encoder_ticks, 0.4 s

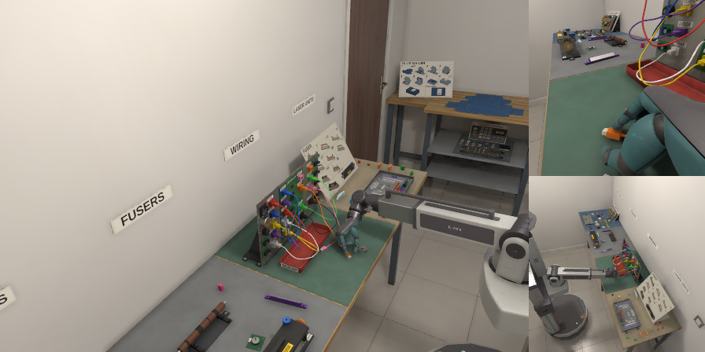R joints 22 82 133 52 -92 -47, 620 -46 875, -38 52 -77, 81 59 0, 11, tips 15 26 122, 15 68 123, 6 36 86, -8 32 78, -18 32 70. Torso joints 601. Base. Camera 397 1299 1964, 35 -81 -47, -93 -37 -6
2296,2983,133,2635,1003,1511,11,15,26,122,15,68,123,6,36,86,-8,32,78,-18,32,70,601,0,0,2048

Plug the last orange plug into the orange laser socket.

2286,2976,147,2630,999,1504,11,15,26,122,15,69,123,6,36,86,-8,32,77,-18,33,71,601,0,0,2048
